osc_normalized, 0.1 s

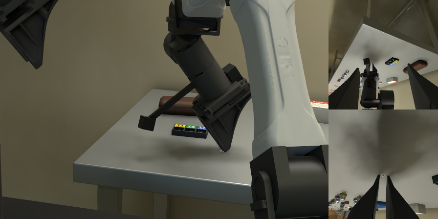R 469 -181 13, 29 -54 -79, 88 47 0, 11. L 345 129 165, 34 -51 -79, 80 59 -4, 75. Camera -463 -260 332, 94 19 -27, 21 -98 5

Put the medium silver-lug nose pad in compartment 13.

[-0.006, -0.003, 0.000, -0.011, 0.000, 0.004, 0.81, 0.000, 0.000, 0.000, 0.000, 0.000, 0.000, -1.00]
